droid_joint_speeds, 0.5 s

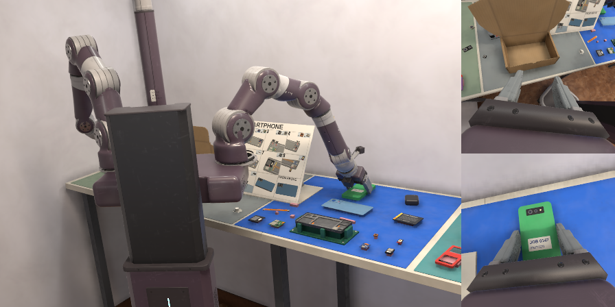R joints 54 43 57 55 -48 -20 -151, 419 -588 23, 55 -33 -77, -52 -85 0, 71. L joints 44 12 26 128 -111 -49 -162, 335 235 221, 41 -59 -70, -82 -57 0, 60. Torso joints 805. Base. Camera -1384 -420 716, 95 16 -28, 14 -99 -10

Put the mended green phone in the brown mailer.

[0.03, -0.43, -0.01, 0.40, -0.16, 0.02, 0.14, 0.41, 0.00, 0.00, 0.00, 0.00, 0.00, 0.00, 0.00, 0.36, 0.000, 0.000, 0.000, 0.000]
